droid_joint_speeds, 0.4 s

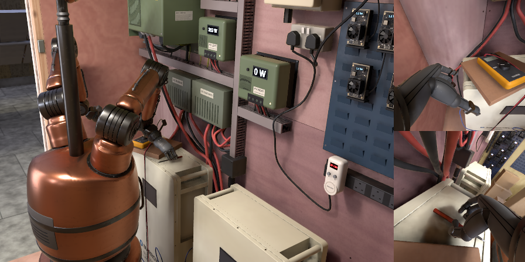R joints -27 74 4 96 111 -71 24, 445 -33 12, 42 -13 -90, -28 -96 1, 10, tips 14 23 91, 14 56 92, 5 36 62, -8 34 56. L joints 36 40 -12 119 -87 -47 67, 412 291 66, 8 -68 -73, -99 -12 0, 60, tips 13 11 103, 13 -88 104, 5 -37 63, -9 -34 56. Torso joints 74. Camera -716 -1110 754, 72 59 -36, 64 -77 2

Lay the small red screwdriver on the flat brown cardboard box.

[0.03, 0.10, 0.00, -0.12, 0.00, 0.01, -0.05, 0.87, 0.000, 0.000, 0.000, 0.000, 0.000, 0.000, 0.000, 0.000, 0.000, 0.000, 0.000, 0.000, 0.00, 0.00, 0.00, 0.00, 0.00, 0.00, 0.00, 0.26, 0.000, 0.000, 0.000, 0.000, 0.000, 0.000, 0.000, 0.000, 0.000, 0.000, 0.000, 0.000, 0.000]
